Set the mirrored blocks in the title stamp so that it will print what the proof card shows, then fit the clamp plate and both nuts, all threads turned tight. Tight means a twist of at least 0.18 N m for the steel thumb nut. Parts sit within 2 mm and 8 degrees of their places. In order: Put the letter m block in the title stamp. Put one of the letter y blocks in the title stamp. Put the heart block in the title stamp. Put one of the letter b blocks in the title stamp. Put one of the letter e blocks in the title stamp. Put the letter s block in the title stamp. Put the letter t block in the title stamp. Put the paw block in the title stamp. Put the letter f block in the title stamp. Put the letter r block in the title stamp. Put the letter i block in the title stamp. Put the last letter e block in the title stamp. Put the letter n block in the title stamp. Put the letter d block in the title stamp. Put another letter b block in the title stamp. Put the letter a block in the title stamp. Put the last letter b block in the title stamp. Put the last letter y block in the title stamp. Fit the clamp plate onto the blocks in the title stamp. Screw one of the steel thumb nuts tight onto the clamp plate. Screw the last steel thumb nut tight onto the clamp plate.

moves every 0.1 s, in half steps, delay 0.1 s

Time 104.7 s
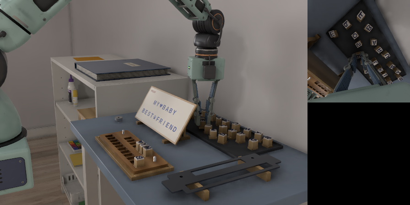C515 R537567476500600499600501505017e475458427

R487410484500566500500
R475420469500576500500
R467430456499578502500
R457446445499576502500
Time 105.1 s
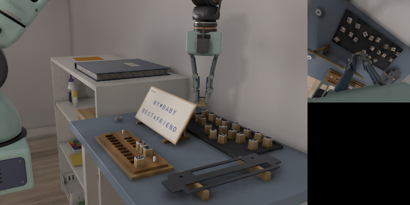C515 R534548471500600500591500458017e464448423

R448462437499576502500
R442476428497578501500
R443488426499578502500
R443498426499578502500
